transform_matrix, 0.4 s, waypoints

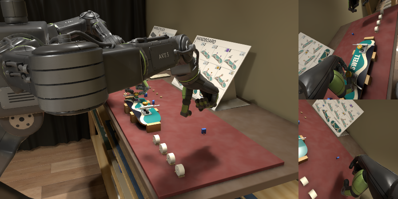R 472 -294 131, -1 0 -100, 94 35 0, 22, tips 17 21 107, 17 72 108, 7 43 74, -10 40 66, -22 39 60. L 403 62 78, -1 0 -100, -78 62 1, 11, tips 17 -29 106, 17 -66 108, 7 -43 74, -10 -40 66, -21 -39 59. Base. Camera 136 -851 425, 31 88 -36, 94 -34 -1
right matrix: -0.346 0.938 -0.005 0.472 0.938 0.346 0.003 -0.294 0.005 -0.004 -1.000 0.131; gripper: 0.022; thumb: 0.017 0.021 0.107; index: 0.017 0.072 0.108; middle: 0.007 0.043 0.074; ring: -0.010 0.040 0.066; little: -0.022 0.039 0.060
left matrix: -0.624 -0.781 -0.010 0.403 -0.781 0.624 0.003 0.062 0.004 0.010 -1.000 0.078; gripper: 0.011; thumb: 0.017 -0.029 0.106; index: 0.017 -0.066 0.108; middle: 0.007 -0.043 0.074; ring: -0.010 -0.040 0.066; little: -0.021 -0.039 0.059
base: 0.000 0.000 0.000

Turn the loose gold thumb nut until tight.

right matrix: -0.346 0.938 -0.005 0.472 0.938 0.346 0.004 -0.295 0.005 -0.004 -1.000 0.131; middle: 0.007 0.044 0.073; little: -0.021 0.039 0.060
left matrix: 0.181 -0.983 -0.002 0.404 -0.983 -0.181 -0.007 0.061 0.007 0.003 -1.000 0.079; thumb: 0.018 -0.029 0.106; middle: 0.007 -0.043 0.073; ring: -0.010 -0.040 0.065
